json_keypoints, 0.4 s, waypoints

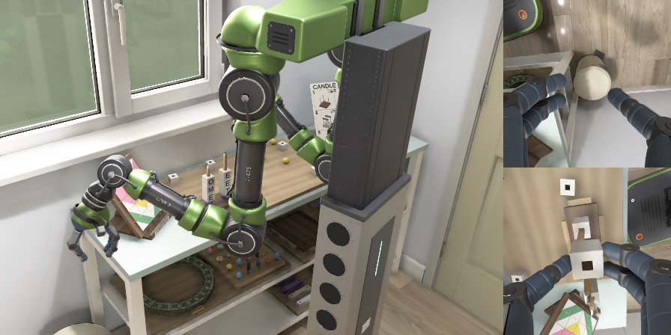R 453 -212 242, -1 0 -100, -97 25 1, 27, tips 0 -22 145, 12 22 146, -12 22 147. L 387 451 200, 0 0 -100, 39 92 0, 43, tips 0 31 145, 12 -30 146, -12 -30 146. Base. Camera -581 1053 1075, 54 -68 -49, -78 -63 3
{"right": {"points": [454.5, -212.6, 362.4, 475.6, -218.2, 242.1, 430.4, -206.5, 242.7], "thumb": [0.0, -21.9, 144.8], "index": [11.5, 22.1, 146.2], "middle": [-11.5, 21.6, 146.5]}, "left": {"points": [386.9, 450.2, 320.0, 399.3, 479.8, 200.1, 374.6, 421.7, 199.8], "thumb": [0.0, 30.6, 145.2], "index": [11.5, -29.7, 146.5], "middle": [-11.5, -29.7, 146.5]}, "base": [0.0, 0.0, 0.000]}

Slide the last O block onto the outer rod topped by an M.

{"right": {"points": [462.6, -215.4, 359.5, 476.4, -218.6, 239.3, 445.4, -211.9, 239.7], "thumb": [0.0, -10.9, 141.8], "index": [11.5, 13.1, 144.2], "middle": [-11.5, 11.6, 143.5]}, "left": {"points": [386.1, 450.1, 320.3, 398.6, 479.9, 200.4, 373.9, 421.4, 200.1], "thumb": [0.0, 31.0, 145.9], "index": [11.5, -29.1, 146.9], "middle": [-11.5, -29.1, 146.9]}, "base": [0.0, 0.1, 0.000]}
